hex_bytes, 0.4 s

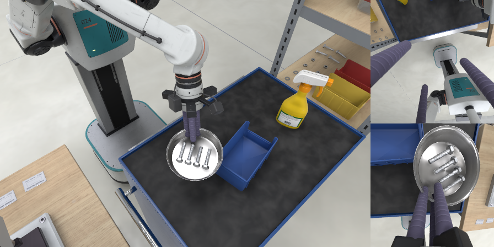R 15 579 398, 7 94 -33, 4 -34 -94, 17. L 82 291 668, 0 100 0, -77 0 -64, 116. Camera 706, -1 80 60, 100 1 0

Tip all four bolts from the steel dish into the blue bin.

B207046F2905AD86A9FFF7F87FE7FD800800800000
